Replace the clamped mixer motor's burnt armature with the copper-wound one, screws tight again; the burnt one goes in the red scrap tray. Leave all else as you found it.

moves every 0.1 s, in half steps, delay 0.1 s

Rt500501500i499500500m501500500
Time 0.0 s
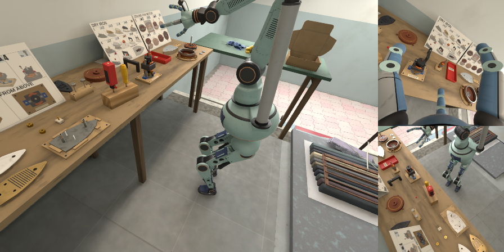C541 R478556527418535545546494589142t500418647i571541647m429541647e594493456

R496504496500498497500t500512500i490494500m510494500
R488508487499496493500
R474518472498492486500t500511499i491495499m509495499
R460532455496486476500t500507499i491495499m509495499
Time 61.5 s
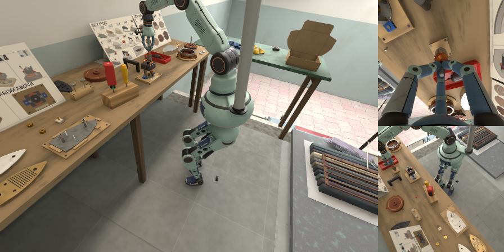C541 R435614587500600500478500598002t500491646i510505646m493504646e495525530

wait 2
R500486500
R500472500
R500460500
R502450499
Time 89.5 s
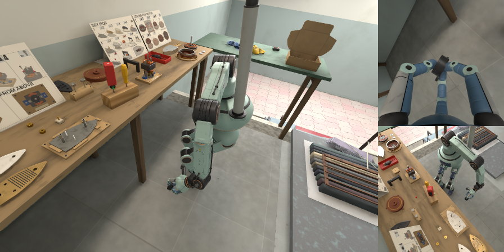C541 R498737389443578527578561487009t500482646i508507643m493507643e529606400

R503484501e504482499
R503494501
hold
hold
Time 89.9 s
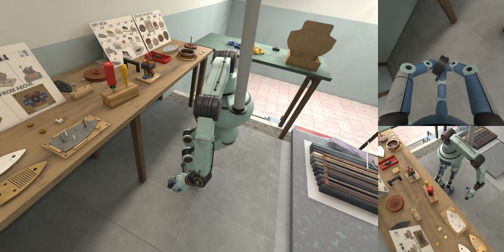C541 R498734389443578527578561487009t500482646i508507643m493507643e530603400

hold
hold
hold
hold
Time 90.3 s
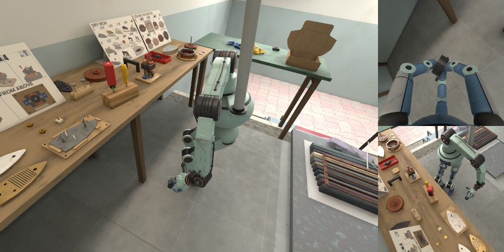C541 R498734389443578527578561487009t500482646i508507643m493507643e530603400

hold
R493490497498504501500t501510495m497495500
R484476494496508505500
R469454490494516509500
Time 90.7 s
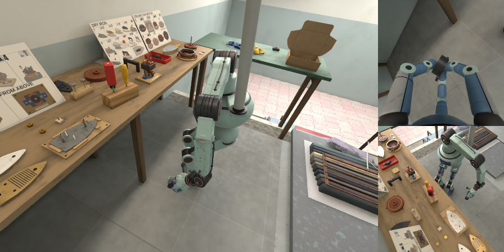C541 R497732388443578527577562485010t500482646i507507643m493507643e529601400

R456434486492524513500
R450422488491530516500
R445414492491534516500
R444410497491536516500
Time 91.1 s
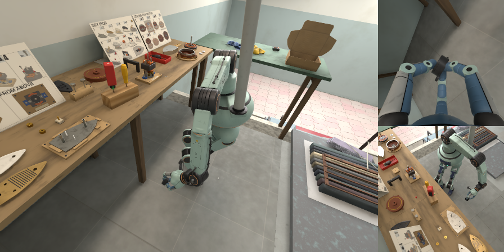C541 R487717386441574533566567467010t500482646i507507643m493507643e523590401

R448408502493536517500
R450408508494536516500
R452410511493536515500
R454408517495538513500
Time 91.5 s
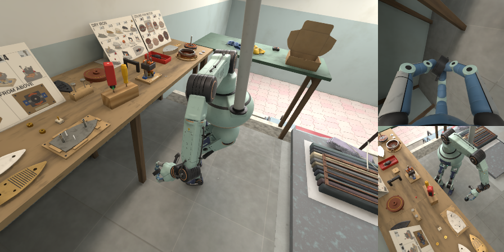C541 R477700387443570543549571450010t500482646i507507643m493507643e519580403

R455406524496540512500
R458404527496540512500
R463406531498540511500
R469408536498540508500
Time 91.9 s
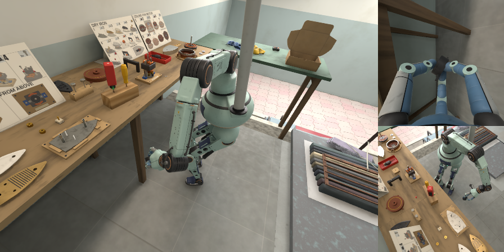C541 R468679392451567556525572435010t500482646i507507643m493507643e512568408

R471408539500542507500
R476408543501542504500
R481408547502542503500
R485408549503542501500
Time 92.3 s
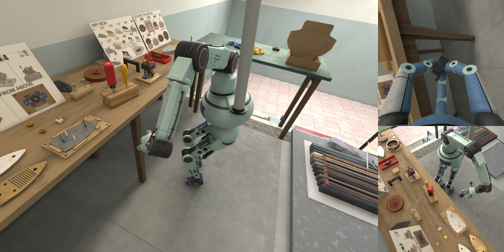C541 R462656402469566569497572431010t500482646i507507643m493507643e505553417

R490408548502544499500
R493408549502544499500t501510496i498492497m496495501
R495410549501542497500
R497412551498544494500
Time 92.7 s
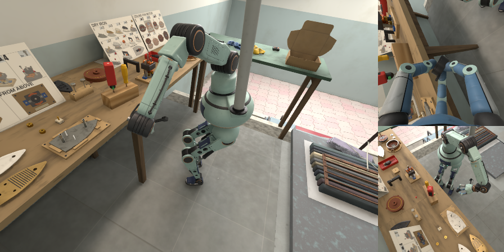C541 R460636413493565575475572435010t500482646i507507642m493507643e500542427

R498414550496544491500
R497418548492544491500
R497420548490544492500
R498418553488544494500
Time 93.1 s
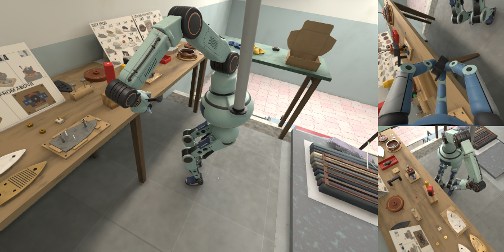C541 R461620422518568571461571441010t500481646i507506642m493507643e497534436

R497420556487542492500
R502422559486542490500
R507426563486542490500
R511430565486542490500
